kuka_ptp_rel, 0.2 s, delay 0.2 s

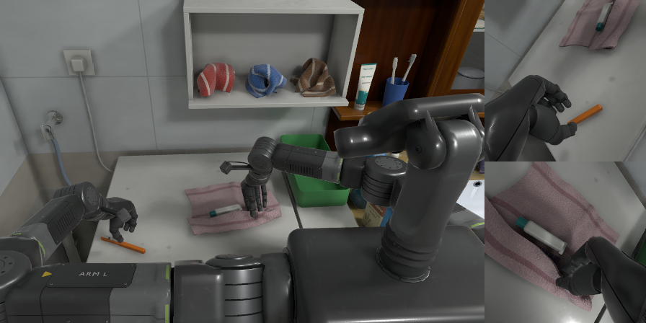R joints 84 -12 -91 52 72 -77 52, 501 150 33, -38 -9 -92, 89 22 -39, 0, tips 15 38 126, 20 51 126, 4 51 126, -12 47 121, -28 49 109. L joints 48 97 -62 100 109 -40 -29, 395 499 62, 0 0 -100, -92 39 1, 26, tips 15 -26 124, 21 -67 126, 4 -67 125, -13 -67 121, -27 -70 109. Torso joints 293. Base. Camera -301 249 786, 81 -7 -58, -6 -100 3

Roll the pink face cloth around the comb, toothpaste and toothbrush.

R: PTP_REL {A1 0.29, A2 0.55, A3 0.00, A4 1.46, A5 -0.34, A6 -0.14, A7 0.94}
L: GRIP(25.5)
